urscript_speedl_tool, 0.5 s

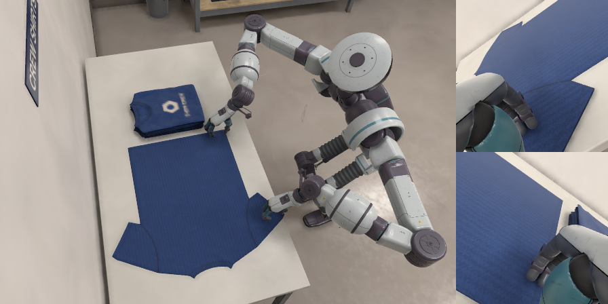R 43 1484 1160, 0 100 1, -96 1 -28, 46, tips 21 25 153, 30 91 154, 6 91 154. L 298 1480 715, 0 100 0, 96 0 28, 45, tips 21 -25 153, 30 -91 154, 6 -91 155. Base. Camera 1509, 5 82 57, 100 -6 0

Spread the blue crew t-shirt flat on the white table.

speedl(in_tool([0.001, 0.000, 0.008, 0.00, 0.00, 0.00]), a=5) # right
rq_move(158) # right
set_thumb([0.000, 0.000, 0.000]) # right
set_index([0.000, 0.000, 0.000]) # right
set_middle([-0.002, -0.002, 0.000]) # right
speedl(in_tool([-0.001, 0.001, 0.004, 0.00, 0.00, 0.00]), a=5) # left
rq_move(158) # left
set_thumb([0.000, 0.000, 0.000]) # left
set_index([0.000, 0.000, 0.000]) # left
set_middle([0.000, 0.000, 0.000]) # left
set_base([0.000, 0.000, 0.000])
